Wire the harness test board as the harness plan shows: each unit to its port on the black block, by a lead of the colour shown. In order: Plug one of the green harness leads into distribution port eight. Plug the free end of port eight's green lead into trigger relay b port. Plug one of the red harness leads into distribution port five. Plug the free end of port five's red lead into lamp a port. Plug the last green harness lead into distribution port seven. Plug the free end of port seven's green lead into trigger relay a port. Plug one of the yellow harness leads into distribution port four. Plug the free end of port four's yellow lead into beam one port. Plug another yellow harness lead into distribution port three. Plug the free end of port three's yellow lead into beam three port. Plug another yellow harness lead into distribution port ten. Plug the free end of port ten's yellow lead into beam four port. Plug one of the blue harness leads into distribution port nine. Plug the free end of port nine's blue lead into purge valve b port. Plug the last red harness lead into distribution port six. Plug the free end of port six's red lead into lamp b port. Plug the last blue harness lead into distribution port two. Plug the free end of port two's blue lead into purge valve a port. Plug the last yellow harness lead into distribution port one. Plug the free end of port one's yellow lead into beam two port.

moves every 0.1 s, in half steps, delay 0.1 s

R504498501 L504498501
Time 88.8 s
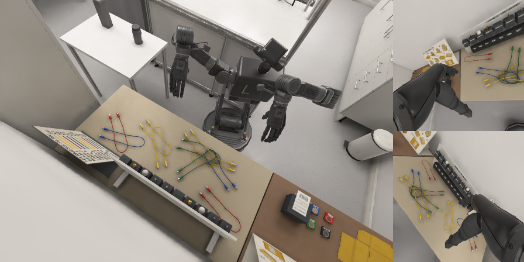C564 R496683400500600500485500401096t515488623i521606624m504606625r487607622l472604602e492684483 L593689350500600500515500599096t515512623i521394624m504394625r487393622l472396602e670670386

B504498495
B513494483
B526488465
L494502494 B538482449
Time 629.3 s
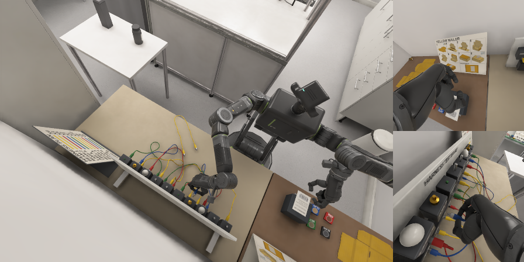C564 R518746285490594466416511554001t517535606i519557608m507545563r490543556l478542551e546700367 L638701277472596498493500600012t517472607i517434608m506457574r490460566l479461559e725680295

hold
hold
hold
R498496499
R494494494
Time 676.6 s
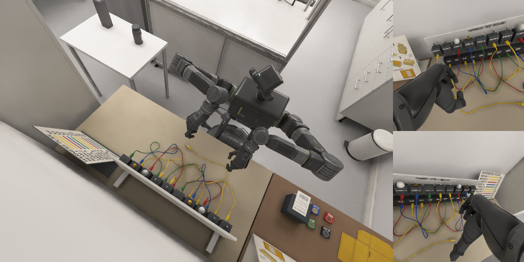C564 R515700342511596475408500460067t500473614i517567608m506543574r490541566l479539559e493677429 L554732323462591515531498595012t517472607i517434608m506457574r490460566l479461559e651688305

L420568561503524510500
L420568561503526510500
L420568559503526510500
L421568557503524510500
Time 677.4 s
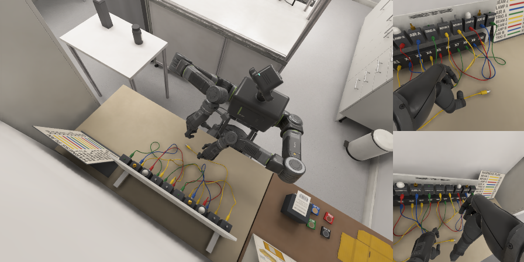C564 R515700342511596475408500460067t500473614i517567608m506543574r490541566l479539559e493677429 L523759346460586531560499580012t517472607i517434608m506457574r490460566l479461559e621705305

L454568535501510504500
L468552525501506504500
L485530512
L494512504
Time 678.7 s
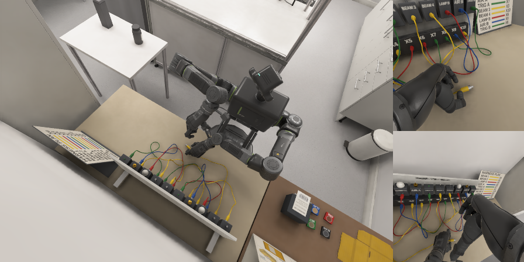C564 R515700342511596475408500460067t500473614i517567608m506543574r490541566l479539559e493677429 L510778356461585536567500574012t517472607i517434608m506457574r490460566l479461559e606721311

L496520505e495542502
hold
hold
hold
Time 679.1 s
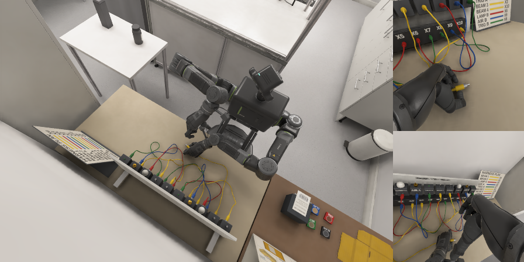C564 R515700342511596475408500460067t500473614i517567608m506543574r490541566l479539559e493677429 L509782357461585536568500574012t517472606i517434607m506457574r490460566l479461559e606726311

hold
hold
L504496501t500501500
hold
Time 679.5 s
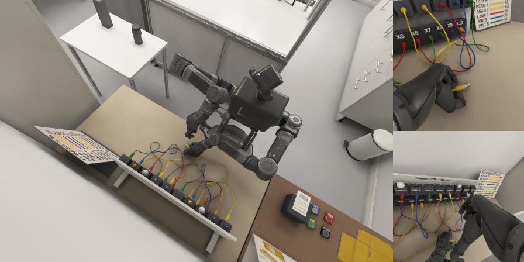C564 R515700342511596475408500460067t500473614i517567608m506543574r490541566l479539559e493677429 L509782357461585536568500574012t517472606i517434607m506457574r490460566l479461559e606726311

hold
hold
hold
L503498499
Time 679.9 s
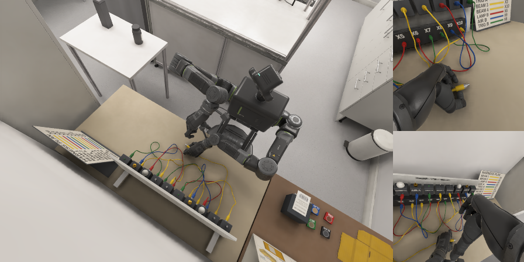C564 R515700342511596475408500460067t500473614i517567608m506543574r490541566l479539559e493677429 L509782357461585536567500574013t517473606i517434608m506457574r490460566l479461559e606726311

Lt500495500i500505500
hold
Li501505500
Lt500498500i501505500
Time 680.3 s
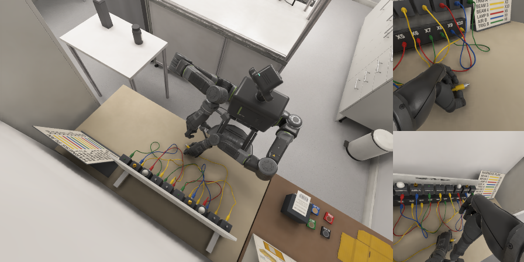C564 R515700342511596475408500460067t500473614i517567608m506543574r490541566l479539559e493677429 L509782357461585536567500574007t517469606i518438608m506457574r490460566l479461559e606726311

Li501505500
Lt500498500i500505500
Lt500499498i500503498
Lt501491494i502509494m500500498r500500498l500500498
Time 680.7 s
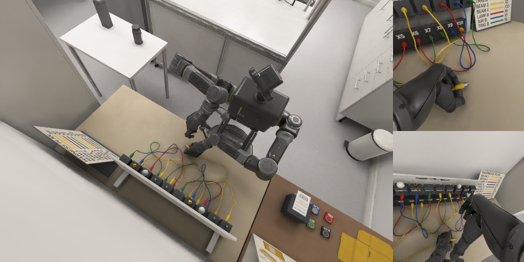C564 R515700342511596475408500460067t500473614i517567608m506543574r490541566l479539559e493677429 L509782357461585536567500574003t517468607i518442608m506457574r490460566l479461559e606726311

Lt502483490i503515489m500500497r500500497
Lt503481490i504518489m500500497l501500497
L502492501m500500497r500500497
L502486501m500500497r500500497l501499498
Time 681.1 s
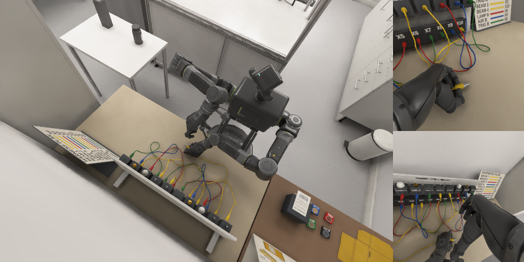C564 R515700342511596475408500460067t500473614i517567608m506543574r490541566l479539559e493677429 L509782357461585536567500574001t517466605i519443607m507457571r490460563l479461557e606725311

L502476501m500500497l500500498
L502468501t502482489m500500497r500500497l500500498
L502462501
L502464501m500500497r500499497l500499498
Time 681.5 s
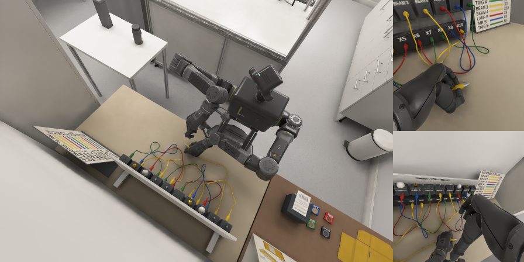C564 R515700342511596475408500460067t500473614i517567608m506543574r490541566l479539559e493677429 L509778357461585536567500574001t517466606i518443608m507457567r490460560l479460554e606722311

L502472501
L502482501
Lm500499498r499499499l500499498
hold
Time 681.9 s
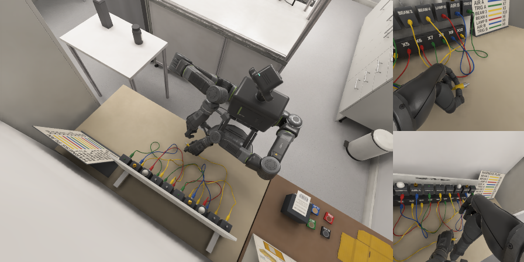C564 R515700342511596475408500460067t500473614i517567608m506543574r490541566l479539559e493677429 L508773357461585536567500574001t517465606i518443608m507457564r490459557l479459552e606720311

hold
L526492486500498500500t503482489i504518487m500499499r500499499
L552488471500494500500
L581482454500490500500
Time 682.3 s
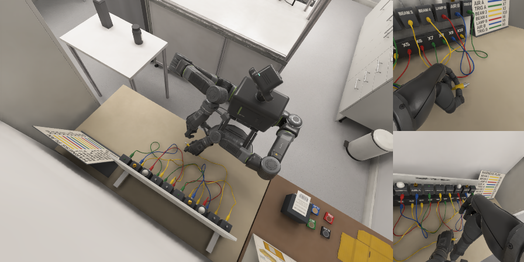C564 R515700342511596475408500460067t500473614i517567608m506543574r490541566l479539559e493677429 L511773356461585535567500574002t517465606i518443608m507455562r490458556l478458551e610719309

L597482447500488500500
L605478441500488500500
L605478441501488498500
L605478441501488498500e608478468
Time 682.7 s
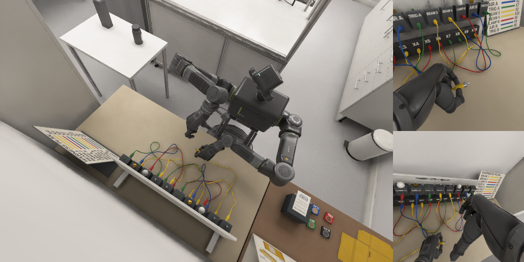C564 R515700342511596475408500460067t500473614i517567608m506543574r490541566l479539559e493677429 L528769346458585532561500579002t518465606i519443608m507455562r490458556l478458551e628717300

L608480438501486498500e617480473
L607478435501484498500e618484482
L603476434501480498500e618486490
L585474436503472499500e594484498
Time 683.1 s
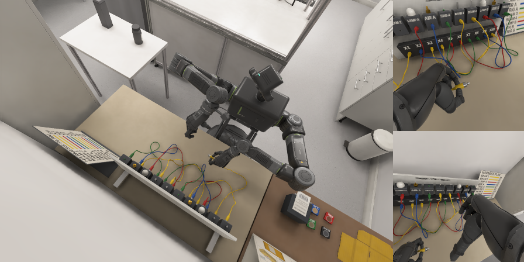C564 R515700342511596475408500460067t500473614i517567608m506543574r490541566l479539559e493677429 L548765333456585529553499585002t518465606i519443608m507455562r490458556l478458551e650714296

L566472436503464499500e569482503
L544474441503458499500e535484503
L525474447503458499500e509484503
L512476453503458499500e490480503
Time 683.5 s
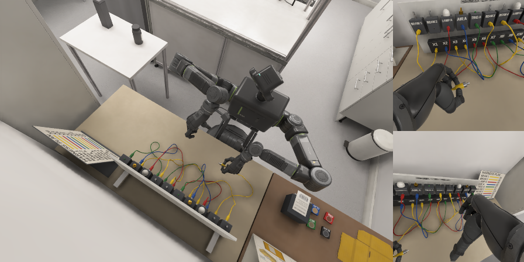C564 R515700342511596475408500460067t500473614i517567608m506543574r490541566l479539559e493677429 L560761321450585519531497595002t518465606i519443608m507455562r490458556l478458551e659711297

L507478456503458499500e480480504
L502474458502456501500e469482504
L498478461503456499500
L494478462503456499500
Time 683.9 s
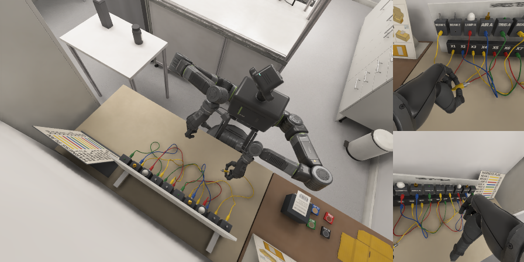C564 R515700342511596475408500460067t500473614i517567608m506543574r490541566l479539559e493677429 L561757312447584506504495600002t518465606i519443608m507455562r490458556l478458551e655708297

L492478461503458499500
L492478463502458501500
L493476464502458501500
L493478464502458501500
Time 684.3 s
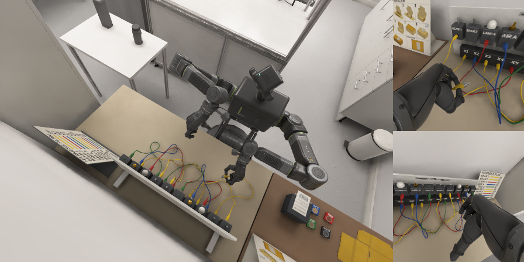C564 R515700342511596475408500460067t500473614i517567608m506543574r490541566l479539559e493676429 L559753304447585493476493597002t518465606i519443608m507455562r490458556l478458551e647705298

L492478463503458499500
L492478463503458499500
L492478463503458499500e459472515
L492480463502458501500e456456523
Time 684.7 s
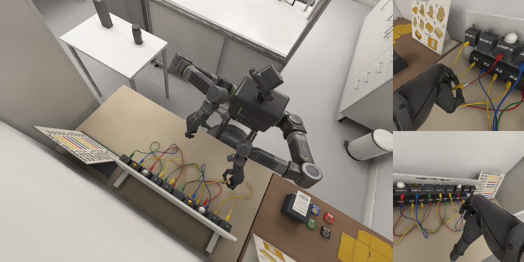C564 R515700342511596475408500460067t500473614i517567608m506543574r490541566l479539559e493676429 L557749297451585480450491586002t518465606i519443608m507455562r490458556l478458551e639702300

L492478461502456501500e457440532
L490480461502456501500e454444535
L491478459503458499500e451460532
L487488457503460499500e448490522
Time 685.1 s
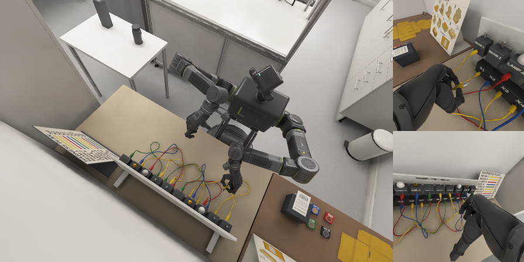C564 R515700342511596475408500460067t500473614i517567608m506543574r490541566l479539559e493677429 L555745289458585469428490569002t518465606i519443608m507455562r490458556l478458551e631692306

L482494449502462501500e448508516
L468504434502472501500
L457504422500484500500
L460504431
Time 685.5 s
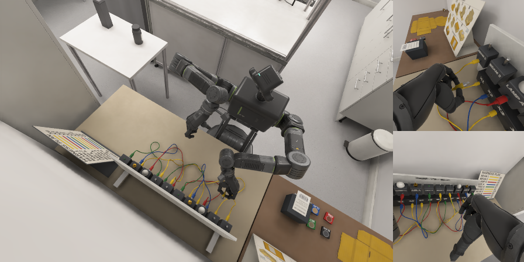C564 R515700342511596475408500460067t500473614i517567608m506543574r490541566l479539559e493676429 L551745277467586462415489551001t518465606i519443608m507455562r490458556l478458551e621695309

L470500447
L484496471
L494496485
hold
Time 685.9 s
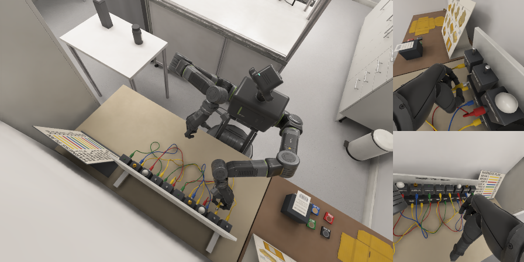C564 R515700342511596475408500460067t500473614i517567608m506543574r490541566l479539559e493676429 L545745268467586461414490550001t518465606i519443608m507455562r490458556l478458551e616697310

hold
hold
L503500499508502496500
L501500496518504491500
L499498496524506487500
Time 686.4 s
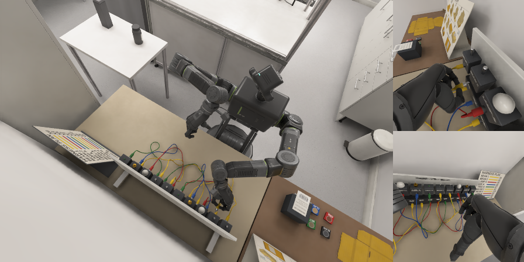C564 R515700342511596475408500460067t500473614i517567608m506543574r490541566l479539559e493676429 L545746268468588464414490550001t518465606i519443608m507455562r490458556l478458551e615698311

L499498497521506488500
L500498500513504492500
L504498499505502498500
hold
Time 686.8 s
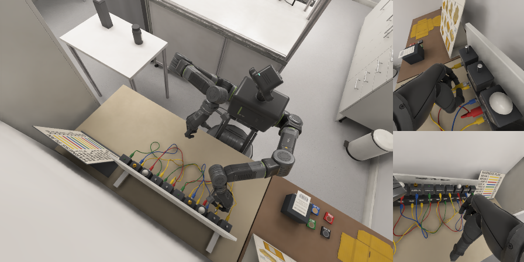C564 R515700342511596475408500460067t500473614i517567608m506543574r490541566l479539559e493676429 L545746267474593476415489552001t518465606i519443608m507455562r490458556l478458551e612699312

hold
hold
L499498497
L496500492
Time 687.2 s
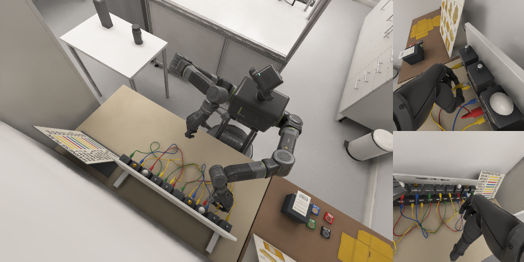C564 R515700342511596475408500460067t500473614i517567608m506543574r490541566l479539559e493676429 L545746267473593476415489552001t518465606i519443608m507455562r490458556l478458551e612699312

L495500490
L497500490
L497496490
L496496492
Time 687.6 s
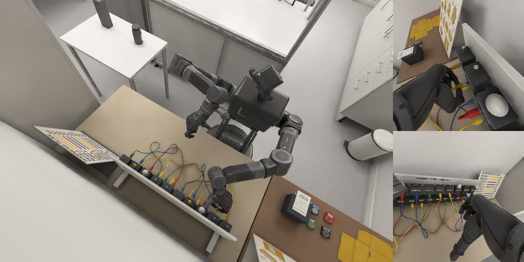C564 R515700342511596475408500460067t500473614i517567608m506543574r490541566l479539559e493676429 L544746266473593476415489552001t518465606i519443608m507455562r490458556l478458551e610700313

L496496492
hold
L499496496500500500500
hold
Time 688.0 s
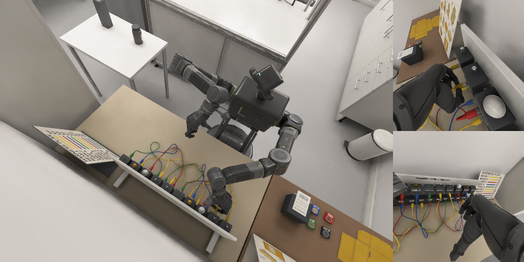C564 R515700342511596475408500460067t500473614i517567608m506543574r490541566l479539559e493676429 L543746265473593476415489552001t517465605i519443608m507455562r490458556l478458551e609701314

hold
L498496493
L495496490
L494496487e486516504
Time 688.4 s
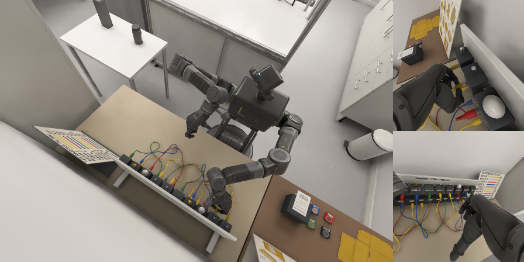C564 R515700342511596475408500460067t500473614i517567608m506543574r490541566l479539559e493676429 L543746265474594476415489552001t517465605i518443608m507455562r490458556l478458551e608701314

L492496487e484520503
L493496485e484518503
L494498487e485510506
L495496490e490506505
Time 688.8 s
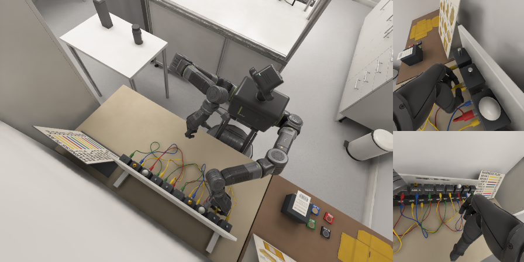C564 R515700342511596475408500460067t500473614i517567608m506543574r490541566l479539559e493677429 L542746263474594476415489552001t516465605i518443608m507455562r490458556l478458551e607704314

L495496490e490504505
hold
hold
hold
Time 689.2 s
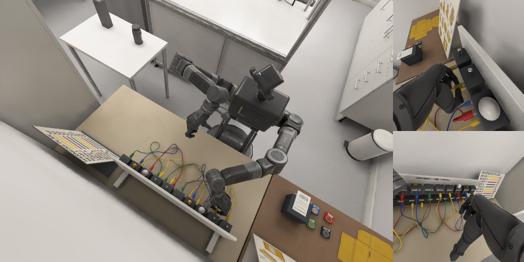C564 R516700342511596474408500460067t500473614i517567608m506543574r490541566l479539559e493677429 L542746263474594476415489552001t516464605i518442608m507455562r490458556l478458551e607704314

Rt514526511i498516515
Rt514521510i498531518
Rt509514507i499532512
Rt501499500i500521501
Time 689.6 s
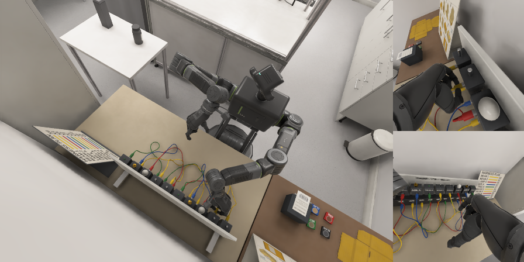C564 R516700342511596474408500460062t512493624i515596625m506543574r490541566l479539559e493676429 L542746263474594476415489552001t515464605i518442608m507455562r490458556l478458551e607704314

Rt501495500
Rt503496499i500504499
hold
Rt502499500i500501500
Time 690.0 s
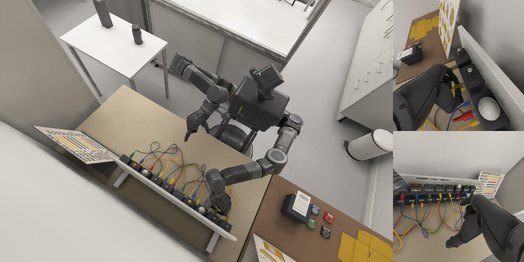C564 R516700342511596474408500460071t515488623i515606624m506543574r490541566l479539559e493676429 L542746263474594476415489552001t515464605i518442608m507455562r490458556l478458551e607704314

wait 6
Rt500502501 Lt504484492i504518489r500499500
Rt500512502i500494502 L498496493t502492496i502509495
Rt500516501i500489502 L499498497t500501500i500501500r500501500
Rt500514499i500488501 L502498501i500499500r500501500
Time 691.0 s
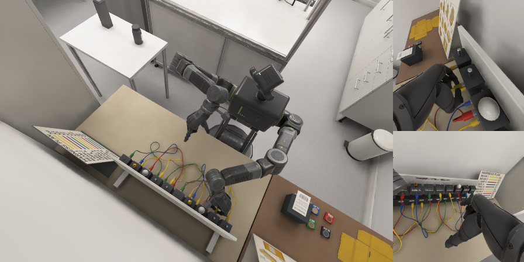C564 R515700342511596474408500460063t515495625i515602625m506543574r490541566l479539559e493676429 L542746263474593476415489552001t515465605i518442608m507455562r490457556l478458551e607704314

Rt500509494i500489497 L503498503t501502500i500499500
Rt500509487i500491491 L504498506t501503500i500499499
Rt501510484i501489484 L508494509t500504501i500498499
Rt501509488i501489485 L514478520500504500500t500507502i499493500m500501505r500502502l500501501
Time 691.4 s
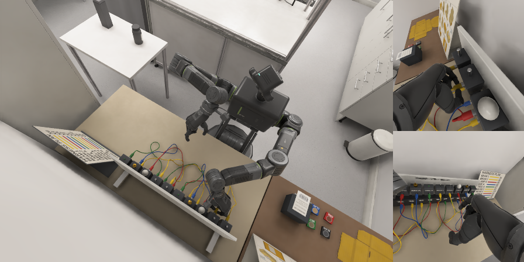C564 R515701341511596475408500460038t515511616i515585620m506543574r490541566l479539559e493676429 L542746263474593476415489552005t516467605i518439608m507455562r490458556l478458551e608703313

R504500501500502500500t501511494i501490491 L526460536501508498500t501504501i499493500m500501506r500501506l500502505
R507512492498508499500t501510498i501490497 L543450559499516497500i499496500m500500506r500501506l500501504
R512528479496518499500t501505499i501495499 L559452575499524496500m500500506l500500504e584440478
R516544465492528497500t500502500i500495500 L567450570499534496500t501500500i500501500m500500505r500500502l501501504e594430484
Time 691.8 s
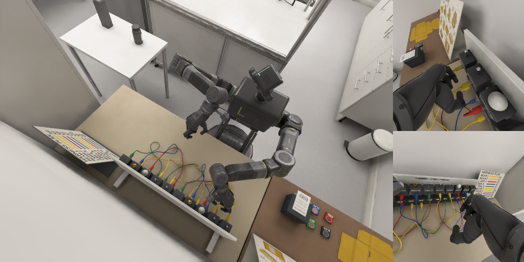C564 R515702341511596473407500463019t517523607i517572608m506543574r490541566l479539559e494676427 L547739271473594477419491558013t516472606i517433608m507456569r490460562l478460555e619696309

R519556456491534497500i500499500 L568444553499538496500m500501504r500500502l501501504e594424496
R518562453490538499500t500500499i501495499m500500499r500500499l500500499 L562442536500542494500r500500502e589442499
R519564451490538499500t500499499i500498500m500501500r500499500l500499500 L559438526498542493500m500500502r500500502e587456500
R519564451491540497500t500504500i500497501m500501500 L556438521498542493500r500500502
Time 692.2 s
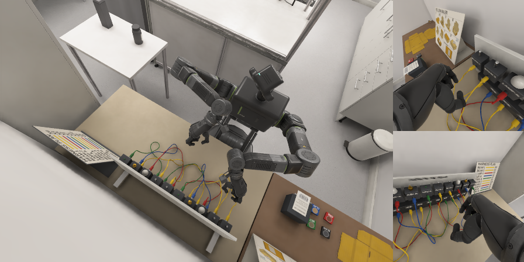C564 R518713332506594466401500485016t517524606i517567607m506543574r490541566l478539559e497675416 L559729281471594483436494576012t517472606i517434608m507457573r490460564l479461559e637684309

R519564451491540497500t501507498i501494498m500500499r500500499l501500500 L555438517498542495500
R521562452491540497500t500501500i500499500m500499500r500501500l501500500 L555436517498542495500
R520564454489540496500t500500499i500498499 L557436518498542495500
R519564451489538496500t500499501i499503501m500500501r500500501 L562434521498542495500
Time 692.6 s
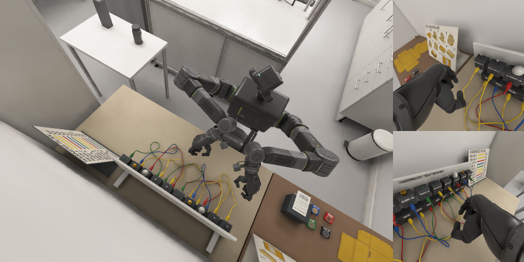C564 R521725322498592460401503511011t517528605i518564607m506543574r490541566l479539559e503677401 L569718285471595489459498591013t517472606i517434608m507456574r490460566l479461559e653680309

R519564451489538496500 L567434527498542495500
R517566451491538497500e543526419 L574436536498538495500
R515570450491540497500 L579440542499534496500
R511576444490538499500 L569454541499524497500
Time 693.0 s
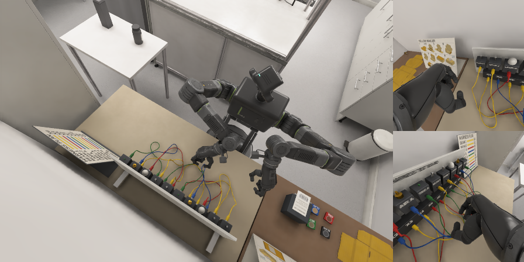C564 R524738313489589456407507535012t517527606i517566607m506543574r490540566l479539559e510681386 L582706290472596495484500599013t517472606i517434608m507456574r490460566l479461559e670680311

R502586439490534499500 L554468533499516497500
R483584433492524497500 L529484521
R465580431 L511490512
R453568427498506499500 L500496506
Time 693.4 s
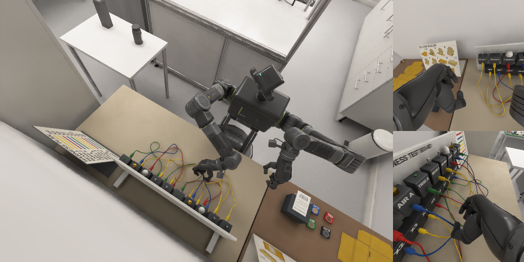C564 R524754300481587454416510553012t517527606i517566607m506543574r490540566l479539559e517693373 L592701295472596497494501600013t517472606i517434608m507456574r490460566l479461559e677680313

R453556429497502501500
R461542440497502501500
R471528456
R483516475t500500501
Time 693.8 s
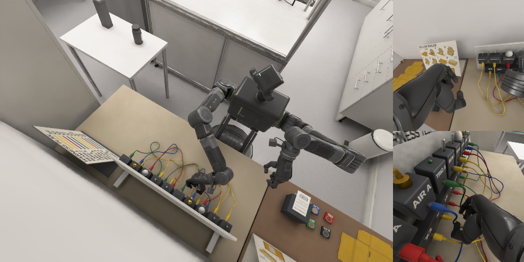C564 R516765287480587454417510555012t517528606i517566607m506543574r490540566l479539559e521703366 L592701296473596497494501600013t517472606i517434608m507456574r490460566l479461559e678680313

R489506490
R496502499i500499500
hold
hold
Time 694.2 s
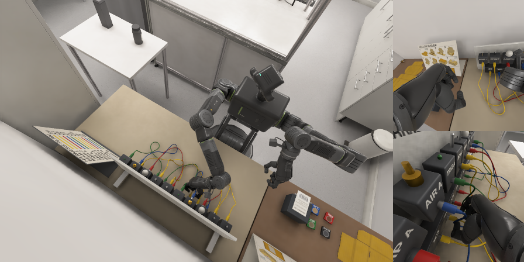C564 R514766285480586454417510555011t517528606i517566607m506543574r490540566l479539559e522705365 L592701296473596497494501600013t517472606i517434608m507456574r490460566l479461559e677680313

hold
Rt500499501
L498498506
Ri500500501 L496498505
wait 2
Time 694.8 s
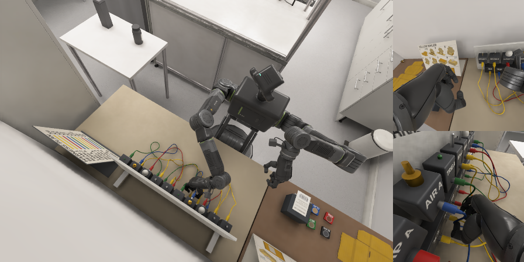C564 R514766285480586454417510555012t518528606i517566608m506543574r490540566l479539559e522705365 L591701296473596497494501600013t517472606i517434608m507456574r490460566l479461559e677680313

L499498504
Rt499499501
R499500502i500500499
R495508496
R491518490500502500500
R489524488
R491526490
